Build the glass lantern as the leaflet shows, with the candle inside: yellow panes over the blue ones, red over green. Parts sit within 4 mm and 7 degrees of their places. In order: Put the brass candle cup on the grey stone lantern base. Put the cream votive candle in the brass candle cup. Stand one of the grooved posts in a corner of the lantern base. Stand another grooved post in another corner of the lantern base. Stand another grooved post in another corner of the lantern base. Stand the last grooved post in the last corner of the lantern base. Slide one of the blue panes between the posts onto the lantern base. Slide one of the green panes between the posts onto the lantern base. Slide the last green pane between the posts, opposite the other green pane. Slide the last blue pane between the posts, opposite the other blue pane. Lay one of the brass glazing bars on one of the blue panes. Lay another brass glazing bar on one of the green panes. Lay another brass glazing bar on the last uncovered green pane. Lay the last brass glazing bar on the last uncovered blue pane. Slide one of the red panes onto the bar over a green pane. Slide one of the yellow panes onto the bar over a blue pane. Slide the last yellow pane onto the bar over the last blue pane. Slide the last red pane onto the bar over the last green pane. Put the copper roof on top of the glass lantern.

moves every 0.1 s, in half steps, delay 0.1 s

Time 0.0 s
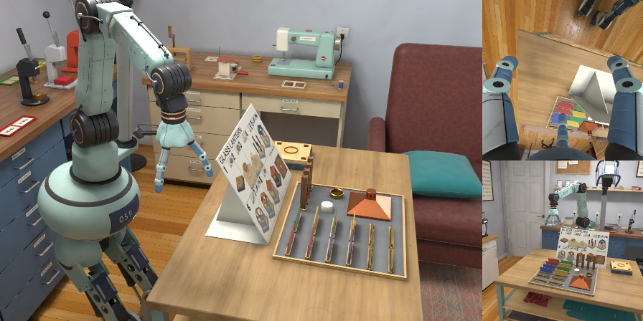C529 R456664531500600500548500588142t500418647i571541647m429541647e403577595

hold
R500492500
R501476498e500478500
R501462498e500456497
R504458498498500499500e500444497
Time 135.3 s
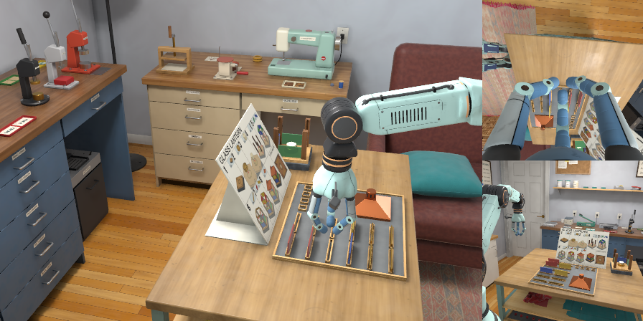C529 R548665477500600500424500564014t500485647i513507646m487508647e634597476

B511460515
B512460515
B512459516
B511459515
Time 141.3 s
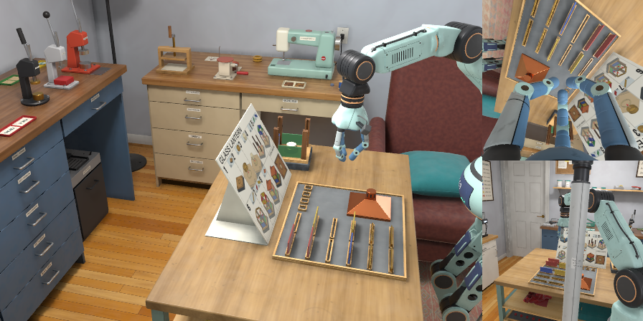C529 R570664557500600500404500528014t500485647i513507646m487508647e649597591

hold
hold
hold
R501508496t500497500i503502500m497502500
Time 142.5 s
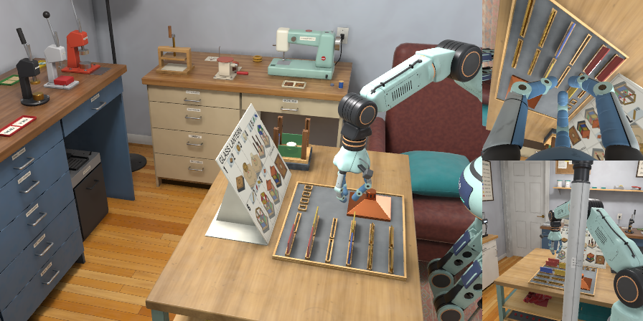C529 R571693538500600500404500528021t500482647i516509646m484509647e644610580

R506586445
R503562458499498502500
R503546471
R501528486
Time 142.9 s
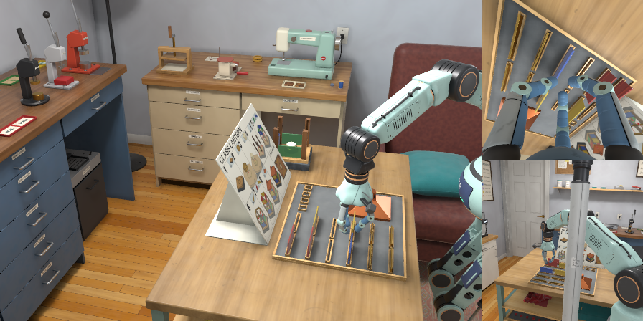C529 R572708528500600500404500527021t500482647i516509646m484509647e641620573

R499514494
hold
hold
hold
hold
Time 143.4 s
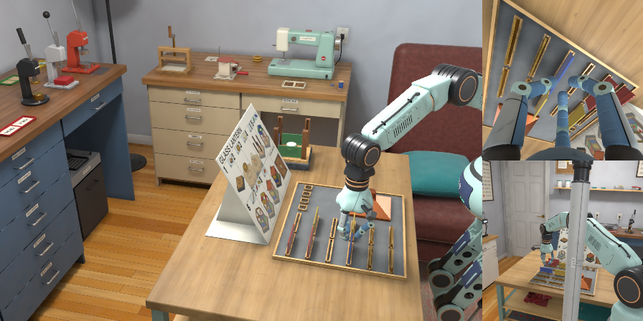C529 R572710528500600500404500527021t500482647i516509646m484509647e641621573

R500500500
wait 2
R502512501
R500524503
R500530503503500500500
R502532501
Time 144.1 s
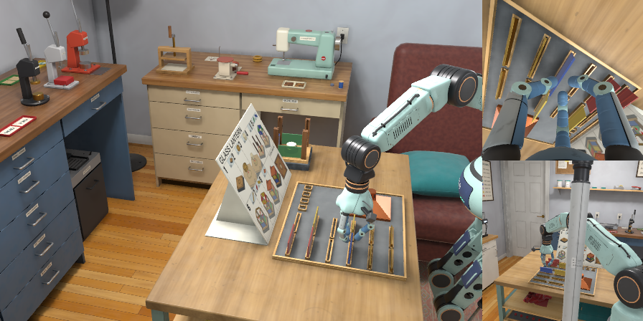C529 R572713528500600500404500527021t500482647i516509646m484509647e641622572

R502528501500500500500
R500524500
R500514500
hold
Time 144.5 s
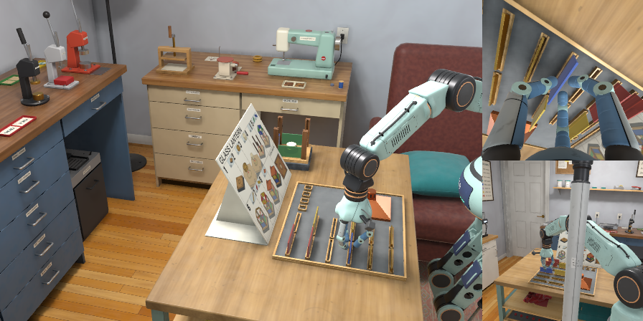C529 R572719528500600501404500527021t500482647i516509646m484509647e640625572

hold
hold
Rt500506500i496498500m504497500
hold
Rt500506500m504497500
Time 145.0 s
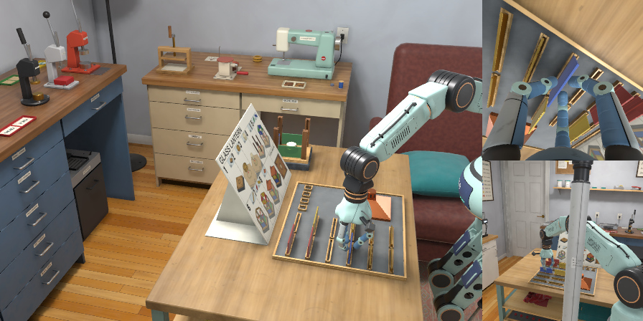C529 R572719528500600500404500527017t500485647i515509646m485508647e640625572

Rt500506500i496498500m505497500
Rt500506500i496498500m505498500
Rt500501499i496498500m501500499
Ri496497500m500500499
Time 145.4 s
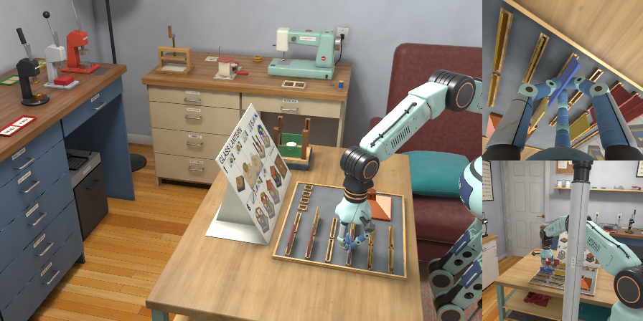C529 R572719528500600500404500527008t500490648i511507647m489507648e640625572

Ri495496500
Ri495496499
Rt500502499i498498498m501498499
Rt500506497i495496496m505496497
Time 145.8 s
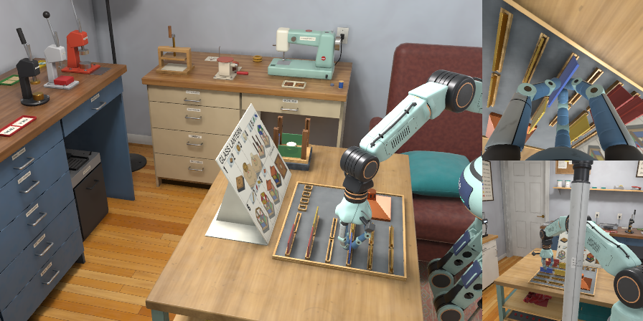C529 R572719528500600500404500527007t500488647i508505648m489507646e640625572

Rt500510496i492494494m509494495
R500494500t500510495i491493494m510494495
R500484500m507495496
R499470502
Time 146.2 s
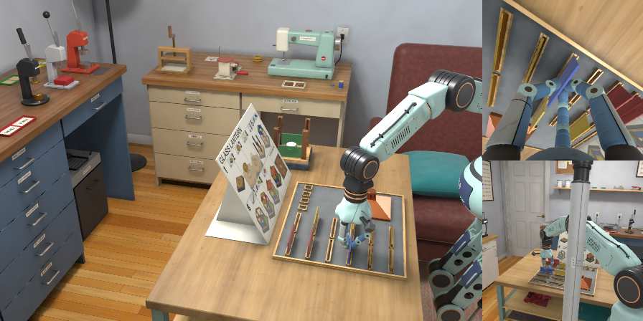C529 R572718528500600500404500527002t500490646i506505646m493505645e640624572

R499456504
R498446512i493492495
R498446522
R496452546i491493494m507495496
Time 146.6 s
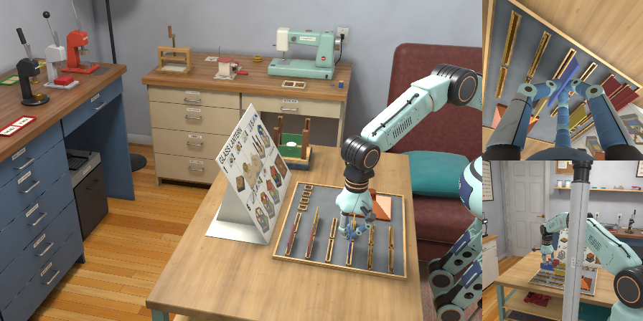C529 R572708530500600500404500527002t500490646i506505646m493505645e642618574

R492458576
R488464601500498497500
R486468615
R487472621
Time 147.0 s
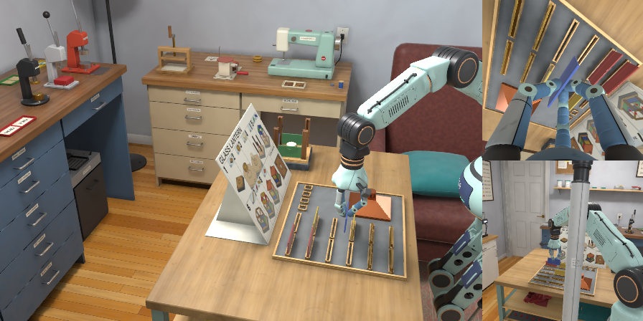C529 R570700548501600500403501526002t500490646i506505646m493505645e643607586

R487472624501498498500
R487472624
R487472624
R488470626500500497500
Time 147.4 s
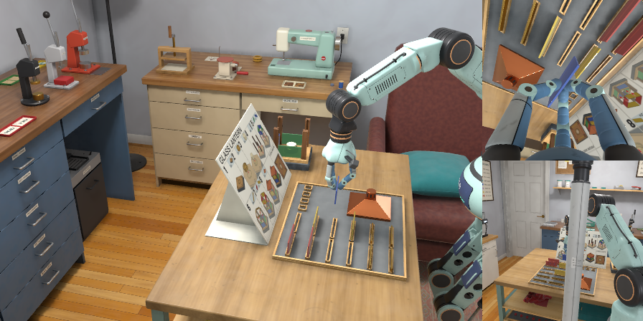C529 R567694574501600500403501525002t500490646i506505646m493505645e644599600

R487470624501498496500
R486472622
R486472622
R487472624
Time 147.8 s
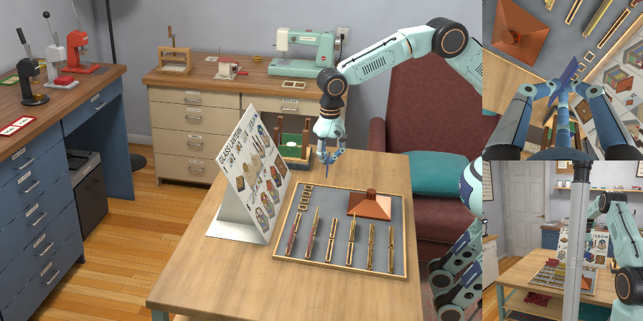C529 R564687601503600500403503524002t500490646i506505646m493505645e644597612

R487472624501498498500
R486472625
R486474622
R487478624501500498500
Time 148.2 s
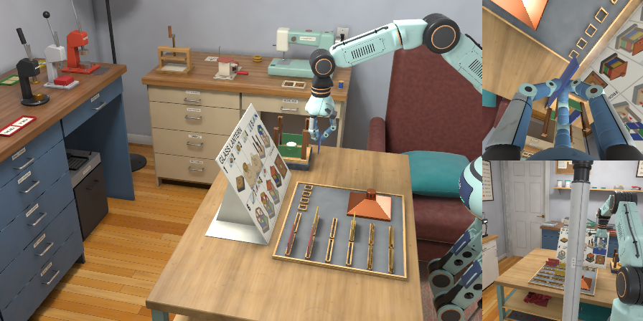C529 R562681629504600500403504523002t500490646i506505646m493505645e643599624

R487484624500498497500
R487490621
R488496614
R490502595
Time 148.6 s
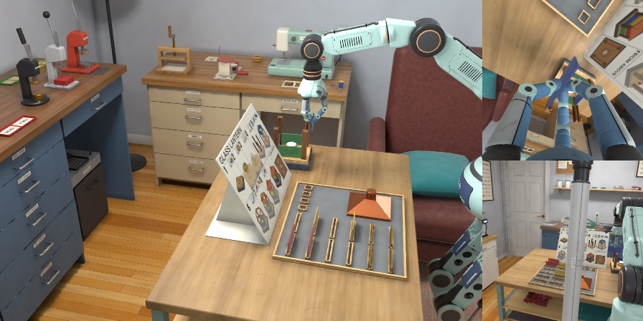C529 R559678655505600499403506522002t500490646i506505646m493505645e639607636

R493508572501500498500
R496512543
R498512519
R499506504
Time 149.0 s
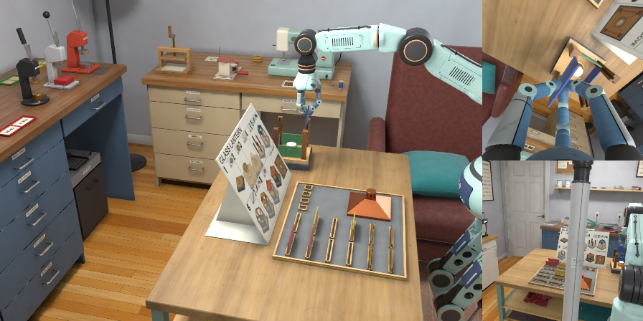C529 R558680669506600499403506522002t500490646i506505646m493505645e636615642

hold
hold
hold
hold
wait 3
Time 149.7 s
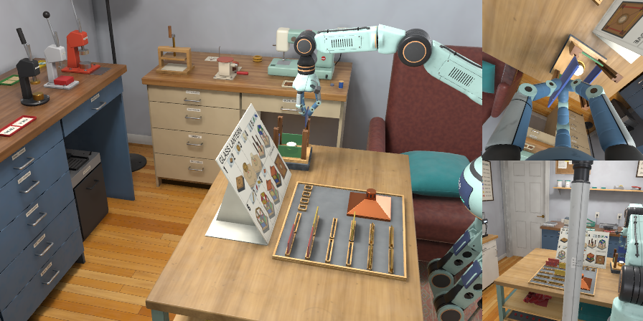C529 R558680669506600499403506522002t500490646i506505646m493505645e636615642

R501506498503498503500
R501510498505498504500
R501510498
R500512500
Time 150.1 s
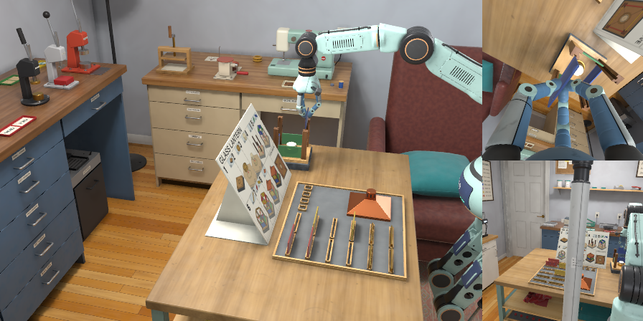C529 R558682668504600501402504521002t500490646i506505646m493505645e637612641

R500512500
R500510500
R500506500
hold
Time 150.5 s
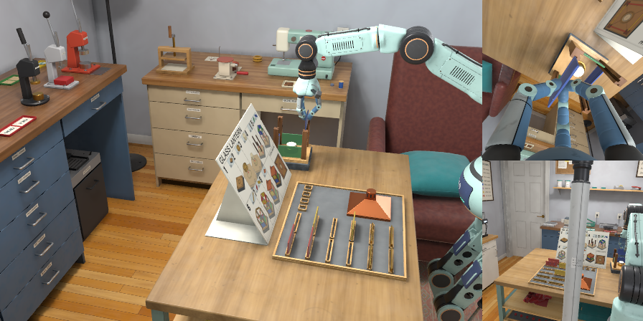C529 R558684668505600501402504521002t500490646i506505646m493505645e637612641

hold
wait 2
R500508500
R500522500502500501500
R500544500
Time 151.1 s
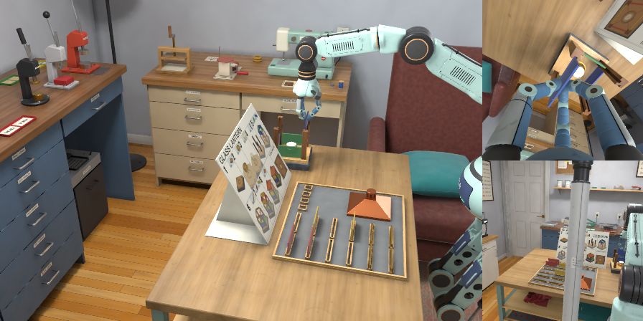C529 R558687668504600502402504522002t500490646i506505646m493505645e637613641

R500560500
R500574500
R500578500i492492494m507494495
R500568500
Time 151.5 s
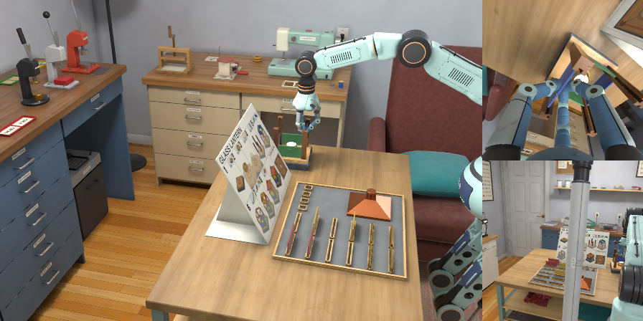C529 R558702669504600502402504521002t500490646i506505646m493505645e635617641

R500556500i491493494
R500536500
R500520500
R500508500
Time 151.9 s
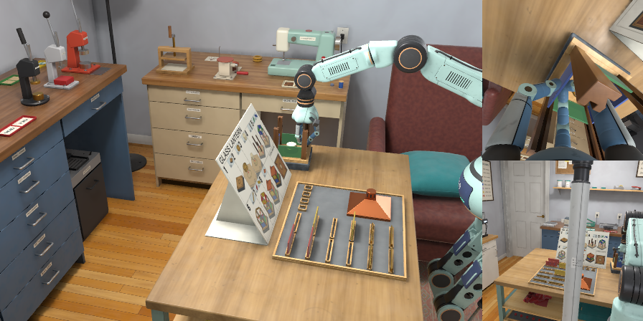C529 R558710669504600502402503521002t500490646i506505646m493505645e634620642

hold
hold
Rt500506497i494495496m505496497
Rt500502499i498498499m502499499
Rt500499500i501501500m499501500
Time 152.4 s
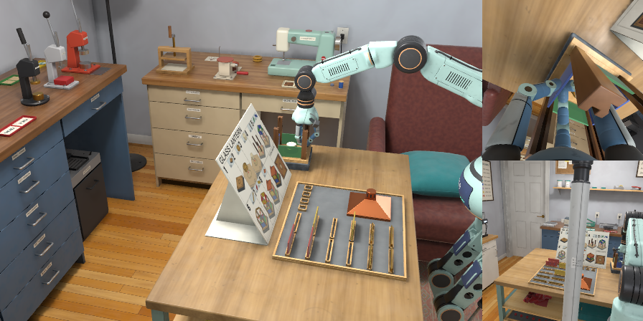C529 R558711669504600502402503521002t500489646i506505646m493505645e634620642

Rt500497500i503502500m497502500
R500502500t500497500i503502500m498501500
hold
Ri503501500m499500500
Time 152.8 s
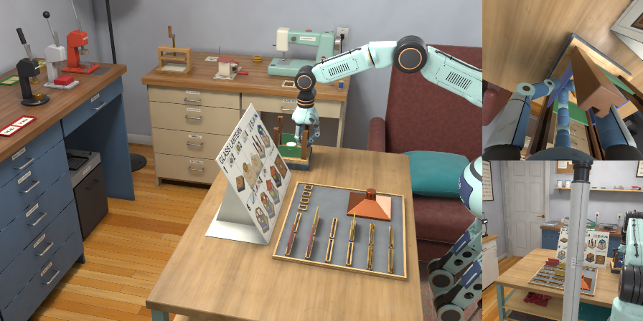C529 R558711669504600502402503521008t500486647i508507646m491507645e634620642

Rt500499500i504501500m498500501
Rm497501501
Ri503500501
Rm497501501
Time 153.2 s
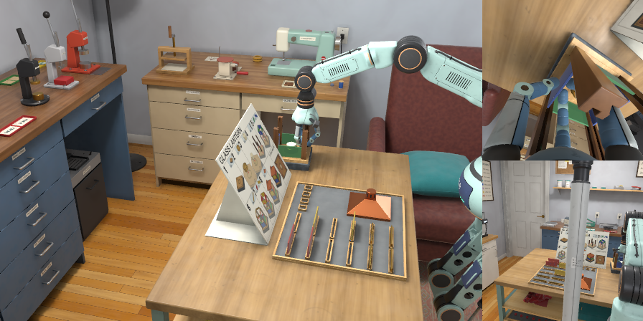C529 R558711669504600502402503521013t500485647i512508646m489507646e634620642

hold
hold
R500488500t500497500i503501500m497502501
R500474500
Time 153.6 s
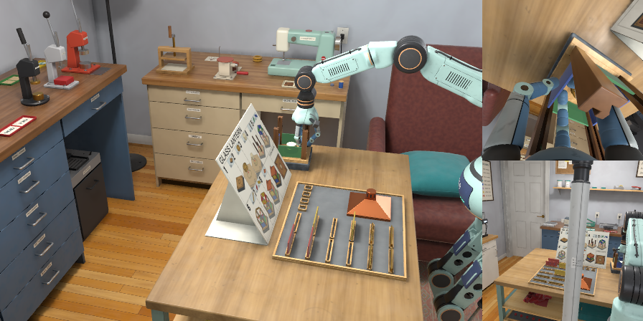C529 R558710669504600502402503521015t500485647i513508647m487508646e634620642

R501450498t500497500
R503430497i501501500
R503416493m499500500
R503412490
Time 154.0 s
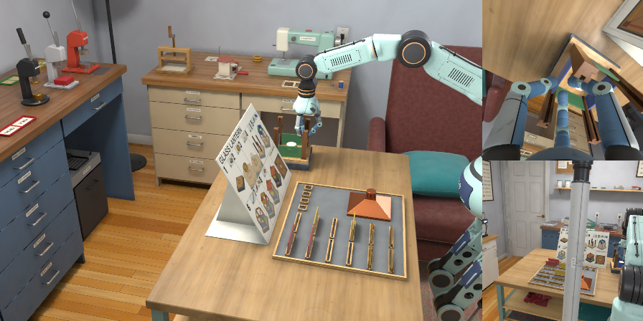C529 R558696668504600502402503521020t500482647i516509647m485509647e637613640

R504430488
R506454487
R508476478
R514492467
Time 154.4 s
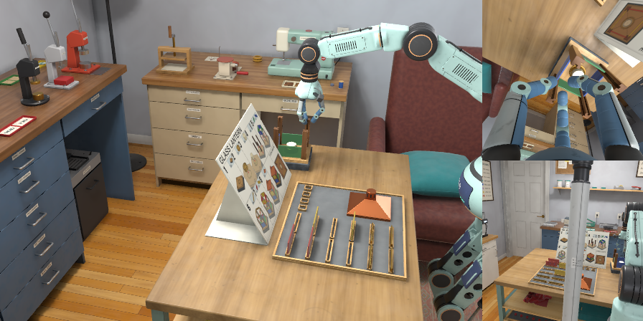C529 R560685664504600502402503521021t500482647i516509647m484509647e639608638

R522498448
R527502432
R528502427499502502500
R527506432
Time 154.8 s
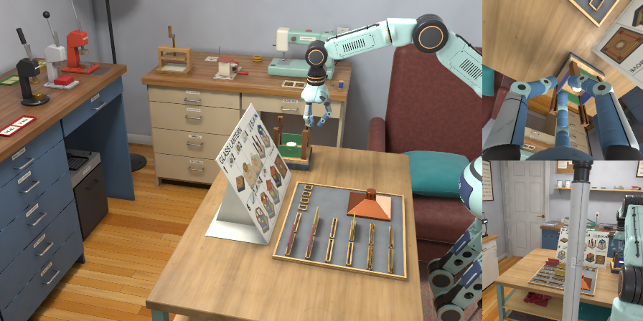C529 R565685651503600502402503522021t500482647i516509647m484509647e644599632

R529514426
R536524411
R542528395497502500500
R544530389
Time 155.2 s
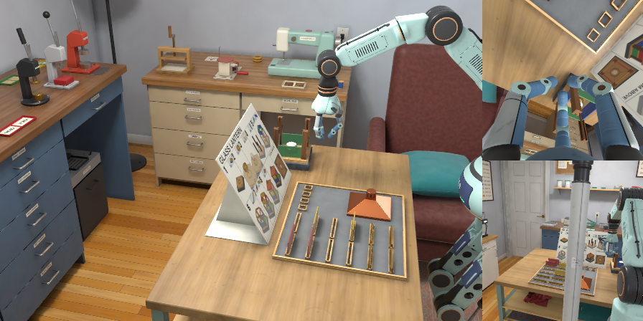C529 R572690632503600502403502523021t500482647i516509647m484509647e650591623

R545530387
R545532387500502500500
R545532387499502502500
R547532388
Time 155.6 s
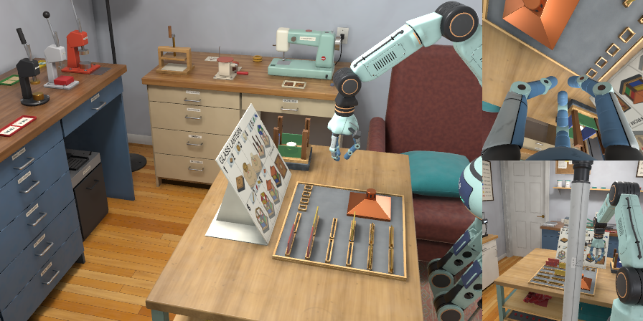C529 R582697608502600502403501524021t500482647i516509647m484509647e654587613

R546532386497502500500
R544532389
R545534387
R545534387497502500500
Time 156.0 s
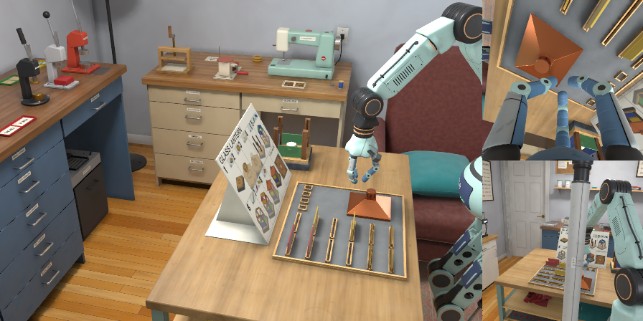C529 R592704583501600501403501525021t500482647i516509647m484509647e656587602

R545536387
R544538392
R541540399499500502500
R537538409
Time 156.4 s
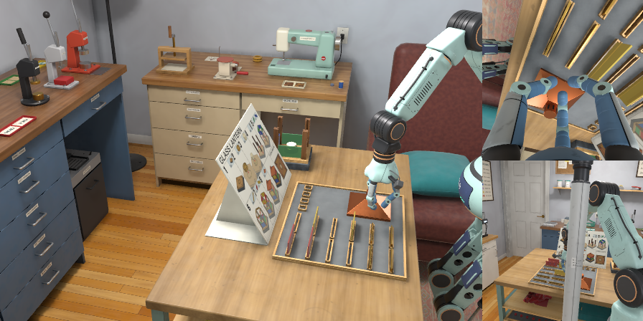C529 R601712559500600501403500526021t500482647i516509647m484509647e656590590

R529532429497502500500
R519524451
R511516473
R504508488
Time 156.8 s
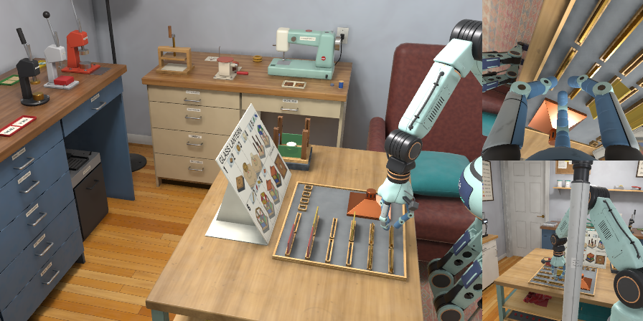C529 R606718547500600500404500527021t500482647i516509647m484509647e656593583

hold
hold
hold
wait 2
R500508500
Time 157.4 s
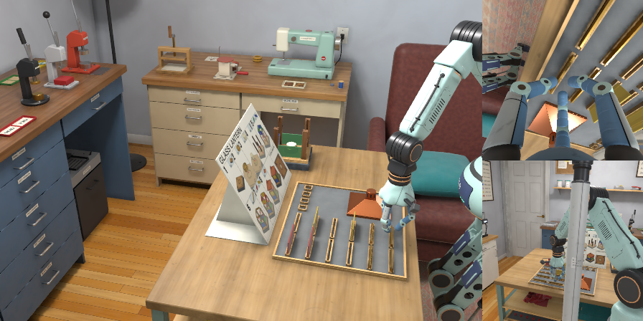C529 R606718547500600500404500527021t500482647i516509647m484509647e655594583

R500516500
R500524500
R500524500
R500522500
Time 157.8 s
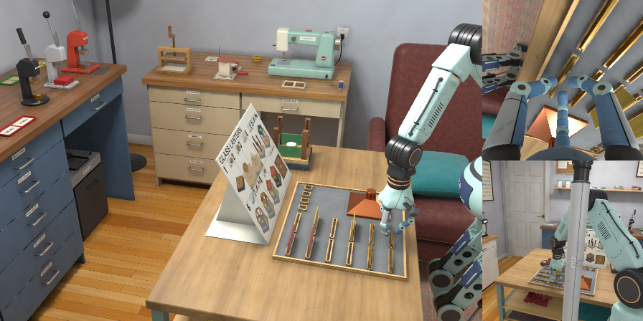C529 R606722547500600500404500527021t500482647i516509647m484509647e654596582

R500518500
R500510500
hold
hold
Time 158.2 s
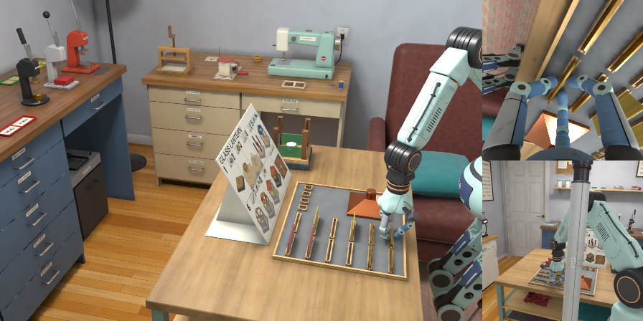C529 R606725547500600500404500527021t500482647i516509647m484509647e653597581

Rt500505500i496497500m505497500
hold
Rt500505500i496497500m505497500
Rt500505500i495498500m505497500
Rt500505500i495497500m505497500
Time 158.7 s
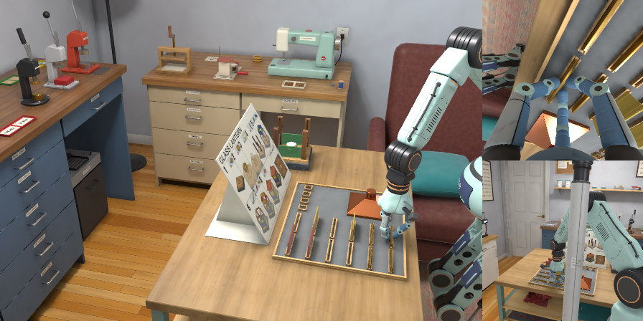C529 R606725547500600500404500527011t500487647i512507647m489507647e653597581

Rt500505500i495497499m501499499
Rt500501500i494496499
Ri494495499
R500502500502500501500t500502499i498497499m502498499
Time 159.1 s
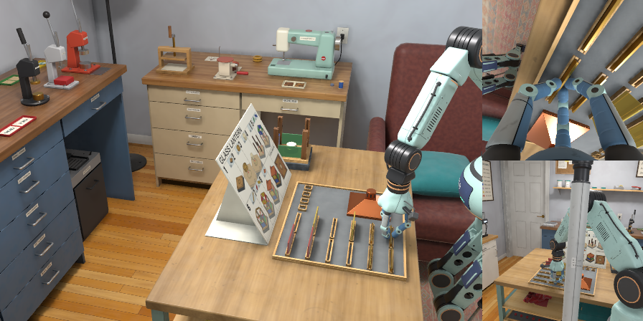C529 R606725547500600500404500527007t500489647i508507648m490507647e653597581

Rt500508497i494494495m508494496
Rt500513494i487491490m514491492
Rt500515492i483488487m517489489
Ri485488489m514488490
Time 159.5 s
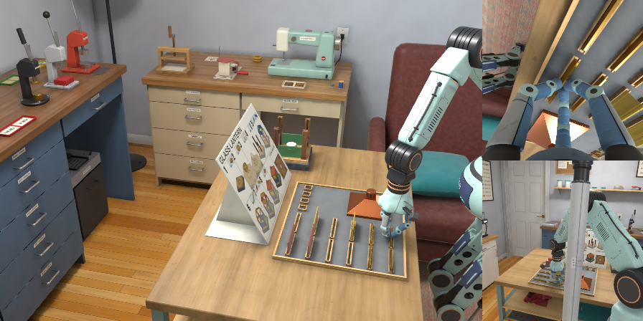C529 R606725547500600500404500527003t500490647i505507646m493507646e653597581

R500492500m514489490
R499480502
R497462507
R495454516
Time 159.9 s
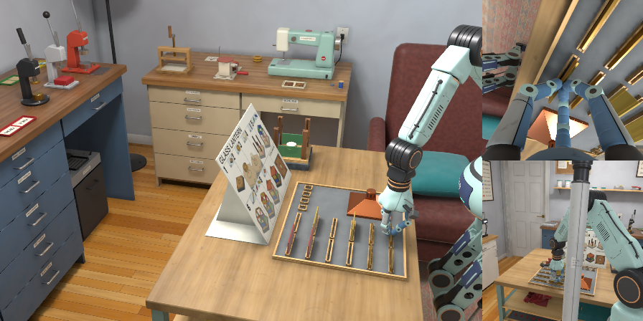C529 R606720548500600500404500527001t500490647i505505646m494505645e655595583

R485454537
R477454561
R466450583500498500500
R461446599
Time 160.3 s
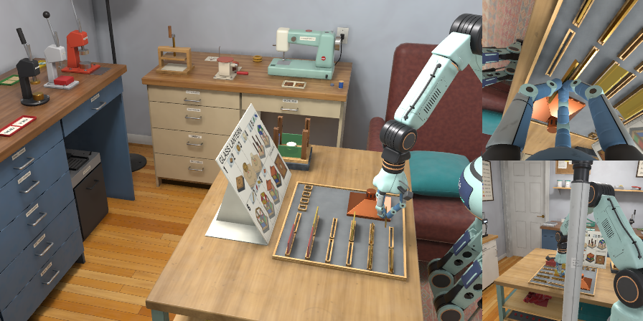C529 R601710560499600500403500526001t500490647i505505646m494505645e657589591

R456452608501498498500
R454460614
R452468616
R453470619502498501500
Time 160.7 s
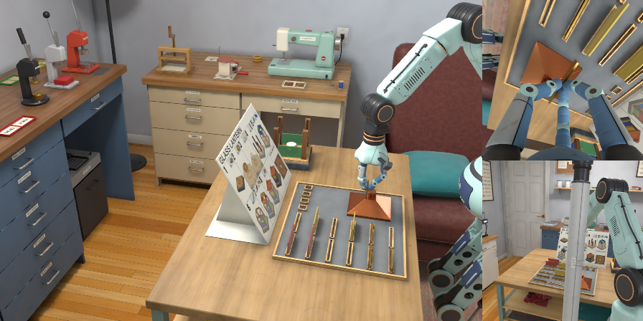C529 R592701584500600500403500525001t500490647i505505646m494505645e657585604

R453472619
R453472619
R452472616
R453472619503498500500
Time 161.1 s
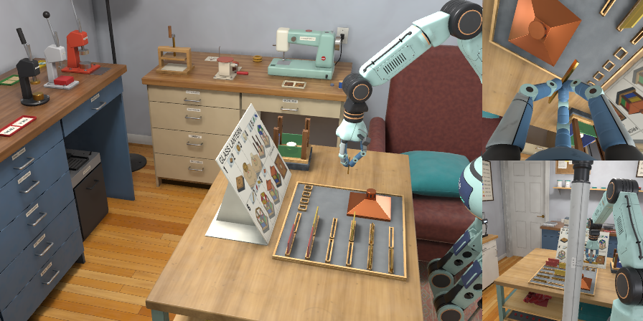C529 R582695610500600500403500524001t500490647i505505646m494505645e655586615

R453472619
R454474617502498501500
R452472616502498501500
R454472617
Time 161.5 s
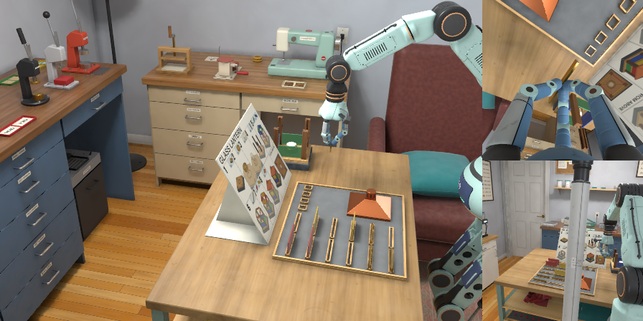C529 R571688635500600500403500522001t500490647i505505646m494505645e650591625

R456476608
R460480597502498501500
R465488588
R470498579
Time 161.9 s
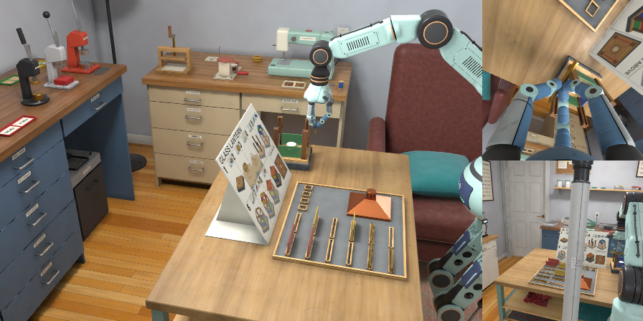C529 R563684657500600500402500521001t500490647i505505646m494505645e644600635

R473506568
R478510552
R489510530
R497508510
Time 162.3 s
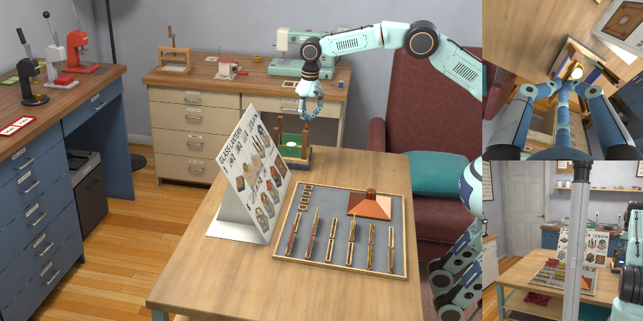C529 R558686669500600500402500521001t500490647i505505646m494505645e640608641

R499504502
hold
hold
hold
hold
